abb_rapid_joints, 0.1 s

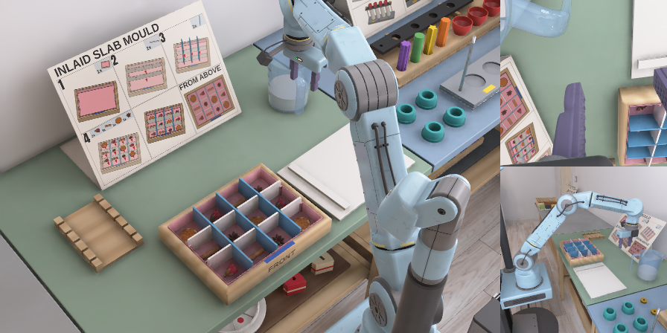R joints 21 33 -2 67 -28 97 33, 598 -214 962, 0 0 -100, -100 -10 0, 50. Torso joints 340. Base. Camera -342 743 2014, 53 -46 -71, -65 -76 0
MoveAbsJ [20.6,33.1,-2.0,66.5,-28.2,96.7,32.7], vmax, fine, tool0;
g_MoveTo 49.8;
Set_torso [340.0];
Set_base [0.0,0.0,0.0];

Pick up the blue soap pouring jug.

MoveAbsJ [21.5,40.2,-2.2,53.3,-31.1,104.5,27.1], vmax, fine, tool0;
Set_base [0.0,0.1,0.0];
